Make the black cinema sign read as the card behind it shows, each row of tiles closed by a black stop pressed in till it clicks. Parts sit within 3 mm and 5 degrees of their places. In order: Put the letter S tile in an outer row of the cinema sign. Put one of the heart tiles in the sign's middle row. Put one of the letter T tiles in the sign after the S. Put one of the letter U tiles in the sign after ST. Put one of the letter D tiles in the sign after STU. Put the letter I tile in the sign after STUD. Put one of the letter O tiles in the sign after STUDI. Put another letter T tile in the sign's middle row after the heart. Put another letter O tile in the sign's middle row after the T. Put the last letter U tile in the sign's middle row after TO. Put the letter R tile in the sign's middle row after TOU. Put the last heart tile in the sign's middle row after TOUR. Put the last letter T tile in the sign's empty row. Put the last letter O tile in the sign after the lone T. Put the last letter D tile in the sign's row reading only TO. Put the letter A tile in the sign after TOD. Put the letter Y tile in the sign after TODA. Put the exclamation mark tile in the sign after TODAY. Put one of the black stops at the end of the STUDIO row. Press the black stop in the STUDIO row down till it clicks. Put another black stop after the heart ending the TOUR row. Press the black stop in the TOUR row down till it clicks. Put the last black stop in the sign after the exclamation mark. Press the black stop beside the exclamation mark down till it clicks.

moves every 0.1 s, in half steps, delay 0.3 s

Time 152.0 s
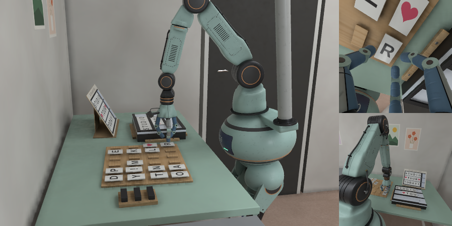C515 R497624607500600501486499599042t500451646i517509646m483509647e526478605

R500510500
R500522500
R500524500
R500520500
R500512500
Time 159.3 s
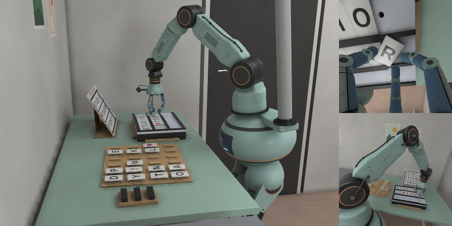C515 R481617694501600499548500588039t500455647i517510646m484510646e525492650

R498516501
R498512501500498500500
R499508506500492500500
R499502510500486500500
R499500513500484500500
R497502514500484500500
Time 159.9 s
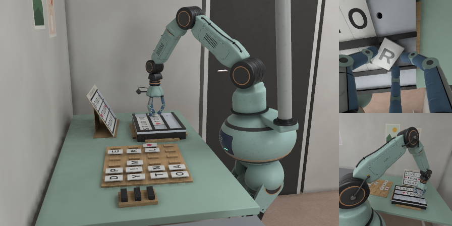C515 R481620694501600499548500588039t500455647i517510646m484510646e524494651

R496502512501482502500
R496502512501482502500
R497502514500484500500t500501499
R497504514500484500500
R496504512502482499500t500501499
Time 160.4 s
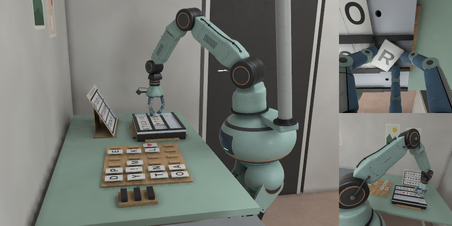C515 R480620697501600499534500594040t500455647i517510646m484510646e524496653

R496500512502480499500
R496500512500480500500t500500501m499500500
R496500512500480500500
R494500513500482500500
R494500513500482500500
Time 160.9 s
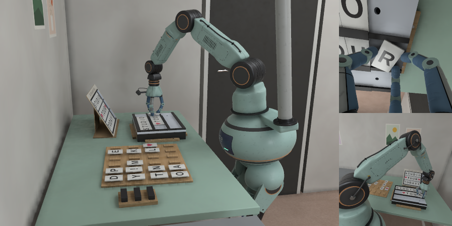C515 R479621701501600500516500599039t500456646i517510646m484510646e523498655

R496502512500482500500
R495502510500482500500
R497500507
hold
R500500500
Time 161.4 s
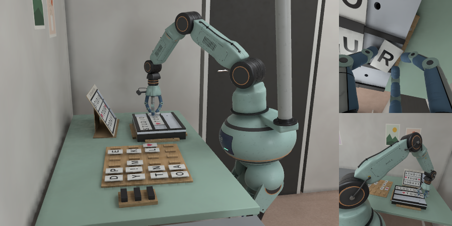C515 R478621704501600499500501600040t500455647i517510646m483510646e523500657

hold
hold
R501502502497502502500
R504504502494506502500
R505506504493508500500
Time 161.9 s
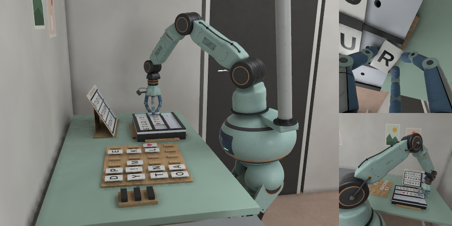C515 R478621705501600499496501600040t500455647i517510646m483510646e523500657

R507506503492506498500
Rt500500499
hold
Rt500500499
hold
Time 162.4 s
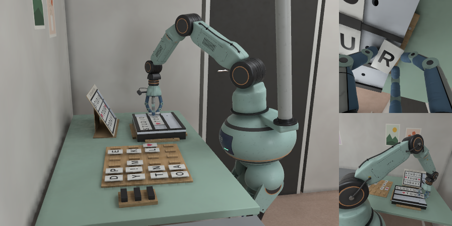C515 R478622705501600494500506600040t500455647i517510646m483510646e523502659

Rt500505500
Rt500504500
Rt500503501
Rt500503501i499499500m501499500
Ri499498500m501498500
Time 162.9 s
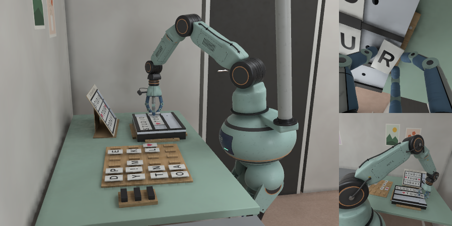C515 R479622705501600494501506600039t500456646i517510646m483510646e523502660

Rt500504500
Rt500506500i499497500m501497500
Rt500508499
Ri499496500
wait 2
R497502499500496500500
R494502499500490500500
R493502500500488500500
R493502500500488500500
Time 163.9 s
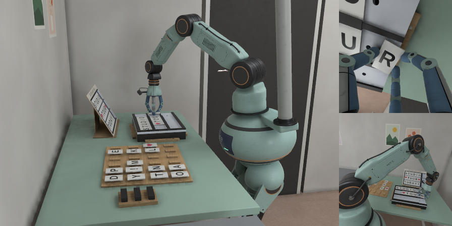C515 R479622705501600493501507600037t500458647i516510648m483510647e523502660

R494502499500488500500
R494502499501488502500
R493502497501488502500
R493502497500488500500t500504499i502501500m499499500
Rt500505499i503500500
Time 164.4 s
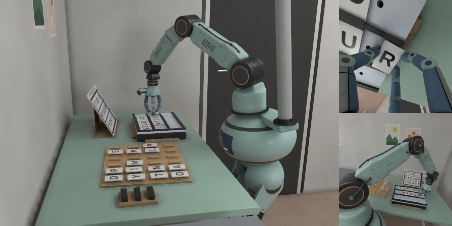C515 R477622705501600493490507599037t500458647i516510648m483510647e522503660

R498502501t500505499m498500500
Rm497499500
Ri501499499
Rt500495500i500498499m499498499
Rt500494500i499497499m501497499
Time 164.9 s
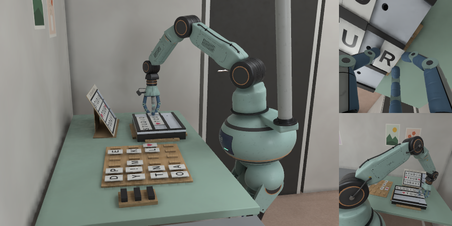C515 R476622705501600493483507598038t500460647i518511648m483511648e522504659

Rt500493500i496496498m503496498
Rt500492501i496498499m503498499
Rt500492501i498500500m502500500
Rt500494500m501502501
Rt500497499
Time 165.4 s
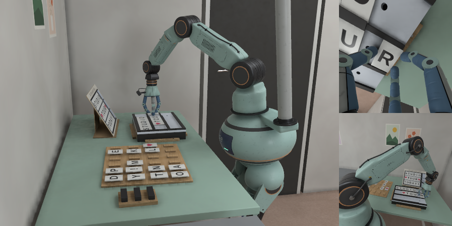C515 R476622705501600493483507598040t500453647i516508646m483508646e522504659

Rt500502499i501501500m500501500
Rt500503500
Rt500503500
Rt500502500
hold
hold
